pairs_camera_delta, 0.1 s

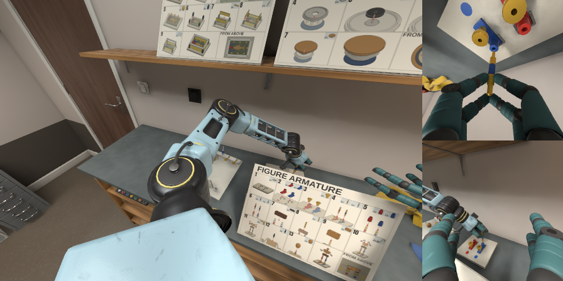R 513 95 388, -10 -55 83, 100 -6 8, 112, tips 19 -66 131, 19 66 131, -19 66 131, -19 -66 131. L 438 111 699, 58 46 67, -47 -49 74, 4, tips 18 8 130, 19 -13 130, -19 -10 128, -19 0 128. Base. Head 72 38. Camera 654, 0 -78 -62

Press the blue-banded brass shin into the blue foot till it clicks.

R: position x=+0 y=+0 z=+0 thumb thumb_x=+0 thumb_y=+0 thumb_z=+0 index index_x=+0 index_y=+0 index_z=+0 middle middle_x=+0 middle_y=+0 middle_z=+0 ring ring_x=+0 ring_y=+0 ring_z=+0 | L: position x=-1 y=+5 z=+3 grip=-4 thumb thumb_x=+1 thumb_y=-20 thumb_z=-12 index index_x=+1 index_y=+34 index_z=-21 middle middle_x=+0 middle_y=+26 middle_z=-16 ring ring_x=+0 ring_y=-24 ring_z=-18 | base forward=+0 left=+0 turn_left=+0.0
